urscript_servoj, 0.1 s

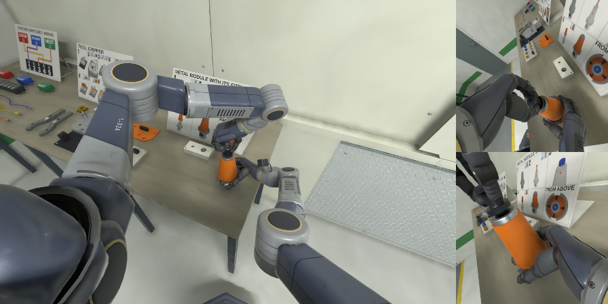R joints -45 61 104 34 -9 -64 -45, 520 208 65, -43 73 -53, 86 50 -1, 87, tips 15 -6 124, 22 99 124, 5 93 126, -12 91 122, -28 93 108. L joints 21 94 -104 74 78 -110 148, 522 206 213, 1 0 -100, 12 -99 0, 14, tips 15 -32 124, 24 -61 125, 6 -61 125, -10 -40 65, -21 -39 59. Torso joints 659. Base. Head 23 48. Camera 106 31 698, 62 26 -74, 39 -92 0
servoj([-0.7805, 1.0665, 1.8213, 0.5996, -0.1526, -1.1165, -0.7776]) # right
rq_move(23) # right
set_thumb([0.015, -0.006, 0.124]) # right
set_index([0.022, 0.099, 0.124]) # right
set_middle([0.005, 0.093, 0.126]) # right
set_ring([-0.012, 0.091, 0.122]) # right
set_little([-0.028, 0.093, 0.108]) # right
servoj([0.3633, 1.6448, -1.8109, 1.2940, 1.3690, -1.9124, 2.5794]) # left
rq_move(217) # left
set_thumb([0.015, -0.032, 0.124]) # left
set_index([0.024, -0.061, 0.125]) # left
set_middle([0.006, -0.061, 0.125]) # left
set_ring([-0.010, -0.040, 0.065]) # left
set_little([-0.021, -0.039, 0.059]) # left
set_torso([0.659])
set_base([0.000, 0.000, 0.0000])
set_head([0.3961, 0.8376])

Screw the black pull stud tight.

servoj([-0.7817, 1.0636, 1.8255, 0.5934, -0.1450, -1.1104, -0.7911]) # right
rq_move(64) # right
set_thumb([0.014, 0.036, 0.125]) # right
set_index([0.020, 0.064, 0.124]) # right
set_middle([0.007, 0.085, 0.125]) # right
set_ring([-0.013, 0.091, 0.122]) # right
servoj([0.3887, 1.7144, -1.8801, 1.3883, 1.3777, -1.8068, 2.4768]) # left
rq_move(255) # left
set_thumb([0.017, -0.045, 0.120]) # left
set_index([0.023, -0.055, 0.123]) # left
set_middle([0.006, -0.055, 0.123]) # left
set_ring([-0.010, -0.040, 0.062]) # left
set_little([-0.020, -0.040, 0.056]) # left
set_torso([0.657])
set_base([0.000, 0.000, 0.0001])
